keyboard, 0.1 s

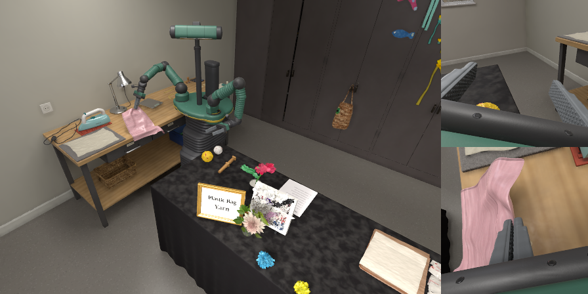R -749 1052 2122, -33 86 -40, -77 0 64, 2. L -66 1074 1745, -84 11 -54, -48 31 82, 110. Base. Camera 1266, 1 57 82, 100 -1 0

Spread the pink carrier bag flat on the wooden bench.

R> x2
